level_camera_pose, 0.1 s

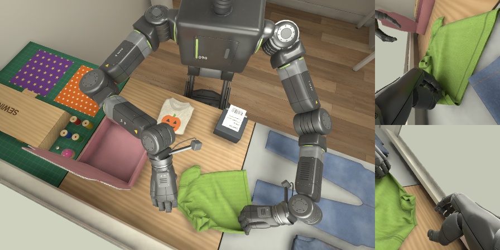R -56 605 -3, 1 98 -18, 9 -18 -98, 47, tips 15 16 125, 21 78 126, 4 78 126, -13 78 122, -28 80 109. L 221 742 -110, -13 85 -51, 97 0 -25, 0, tips 17 -49 120, 22 -60 126, 4 -54 124, -12 -48 120, -28 -53 110. Base. Camera 779, -1 93 37, 100 1 0
R486651249501598482509482402047t500500500i500500500m500500500r500500500l500500500 L555685223487585449597500475000t500500500i500500500m500500500r500500500l500500500 B500500500

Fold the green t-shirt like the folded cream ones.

R488653248499598482515482403046i500499500m500499500 Lt503477487i498522491m501508496
